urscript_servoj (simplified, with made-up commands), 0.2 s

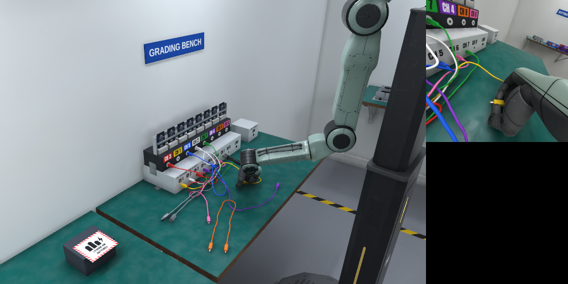R joints -31 -5 78 -42 -78 129, 455 49 -4, 29 3 -96, 15 -99 1, 4, tips 23 37 127, 25 68 129, 8 52 88, -13 48 79. Torso joints 838. Base. Camera -300 1133 860, 58 -68 -45, -75 -66 2
servoj([-0.5324, -0.0929, 1.3670, -0.7338, -1.3558, 2.2442])
rq_move(247)
set_thumb([0.023, 0.037, 0.127])
set_index([0.025, 0.068, 0.129])
set_middle([0.008, 0.052, 0.088])
set_ring([-0.013, 0.048, 0.079])
set_torso([0.838])
set_base([0.000, 0.000, 0.0000])

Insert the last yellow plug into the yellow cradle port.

servoj([-0.5309, -0.0914, 1.3556, -0.7387, -1.3525, 2.2475])
rq_move(255)
set_thumb([0.024, 0.050, 0.123])
set_index([0.027, 0.058, 0.124])
set_middle([0.009, 0.052, 0.085])
set_ring([-0.013, 0.048, 0.076])
set_base([0.000, 0.000, -0.0001])
